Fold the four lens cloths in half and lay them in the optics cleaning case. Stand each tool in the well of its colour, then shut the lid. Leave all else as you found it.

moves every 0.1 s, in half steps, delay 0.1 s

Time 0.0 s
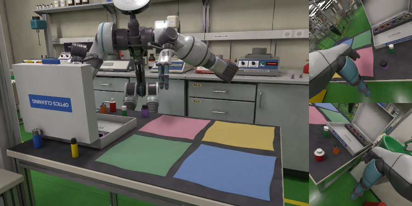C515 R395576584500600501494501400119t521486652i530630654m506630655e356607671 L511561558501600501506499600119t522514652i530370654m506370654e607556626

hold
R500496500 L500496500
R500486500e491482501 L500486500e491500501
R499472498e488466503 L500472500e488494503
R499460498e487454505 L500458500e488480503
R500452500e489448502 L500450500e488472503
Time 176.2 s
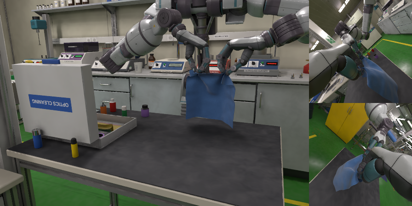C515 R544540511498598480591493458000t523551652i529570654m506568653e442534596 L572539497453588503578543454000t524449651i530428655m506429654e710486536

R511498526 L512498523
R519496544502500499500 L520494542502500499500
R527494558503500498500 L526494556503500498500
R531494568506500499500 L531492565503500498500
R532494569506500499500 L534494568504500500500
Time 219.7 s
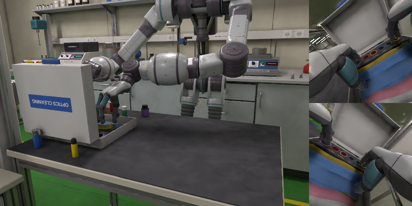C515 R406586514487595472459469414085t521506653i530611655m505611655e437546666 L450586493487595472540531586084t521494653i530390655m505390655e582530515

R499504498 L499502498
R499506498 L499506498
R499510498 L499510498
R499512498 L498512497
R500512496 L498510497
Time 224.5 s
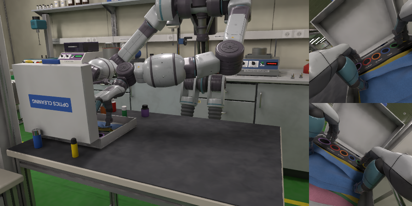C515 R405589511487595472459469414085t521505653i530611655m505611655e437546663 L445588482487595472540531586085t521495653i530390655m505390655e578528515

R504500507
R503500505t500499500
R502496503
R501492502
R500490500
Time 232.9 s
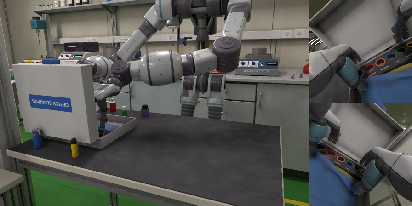C515 R403583505487595472459469414092t521502653i530614655m506614655e436546656 L441585474487595472540531586085t521495653i530390655m505390655e574525514

R499518498
R499516498
R498512497e499500498
R500506496e498498497
R496500493e499498494
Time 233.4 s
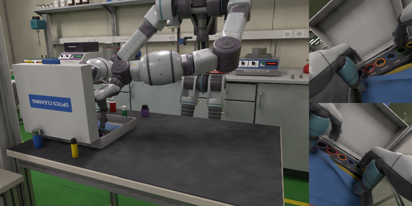C515 R403587504487595472459469414092t521502653i530614655m506614655e436547655 L441585474487595472540531586085t521495653i530390655m505390655e574525514

R495496491e498498492
R495498491
R494498490
R495494487
R495496487
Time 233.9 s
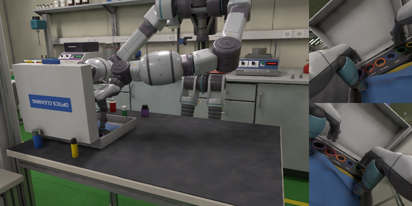C515 R402587502487595472459469414092t521502653i530614655m506614655e436546653 L441585474487595472540531586085t521495653i530390655m505390655e574525514

R493498488
R493496488 L500500500
R492494486
R491494485
R490496483
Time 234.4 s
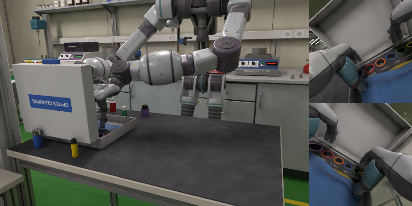C515 R400585498487595472459469414092t521502653i530614655m506614655e435546649 L441585474487595472540531586085t521495653i530390655m505390655e574525514

R491496485
R492494486
R492496491
R494498494
R498498497
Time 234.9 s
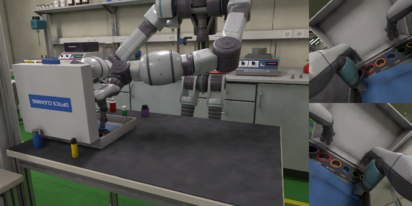C515 R398585495487595472459469414092t521502653i530614655m506614655e435545645 L441585474487595472540531586085t521495653i530390655m505390655e574525514

hold
hold
hold
R499496498 L500496500
R499492498 L499490498
R500484500 L499484498
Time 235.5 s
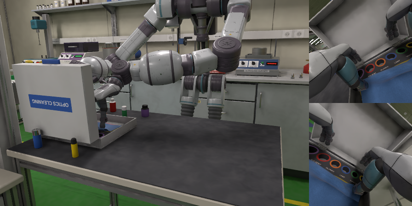C515 R397584494487595472459469414092t521502653i530614655m506614655e435545644 L441584474487595472540531586085t521495653i530390655m505390655e574525514

R500480500 L499480498
R499474498 L499474498
R499472498 L499472498e501484490
R500474500 L500474500e501482490
R501478502 L500476500
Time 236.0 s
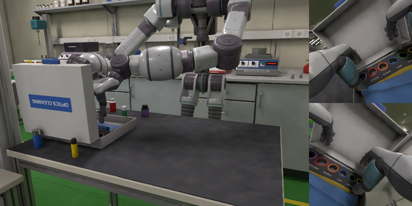C515 R397577494487595472459469414092t521502653i530614655m506614655e433543644 L441578473486595472540531586085t521495653i530390655m505390655e574522512

R502480503502500499500 L502478503502500499500
R503480510503500498500 L505478509503500498500
R507478517505500497500 L507478517505500497500
R512478523507500496500 L512478523507500496500
R515478529510500497500 L515480529509500495500
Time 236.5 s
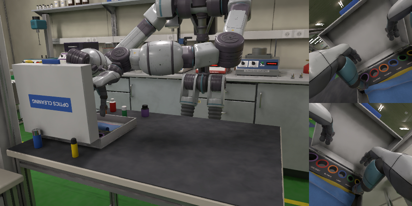C515 R399572496488596475459472413092t521502653i530614655m506614655e431541645 L442572476488596475541528587085t521495653i530390655m505390655e575520510

R514480531510500497500 L516480530509500495500
R513484530509500495500 L515482529509500495500e507492491
R511486526509500495500 L514486524509500495500e507490491
R508490518507500496500 L510490517507500496500
R507492512505500497500 L505492513505500497500
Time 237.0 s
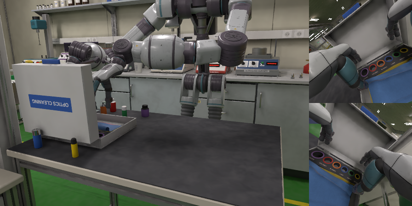C515 R402567504492598482458480411092t521502653i530614655m506614655e428537650 L446567484492598482542520589085t521495653i530390655m505390655e577518508

hold
hold
hold
L506498503
R502502499 L514494508502500499500
R504502500497500502500 L525492515
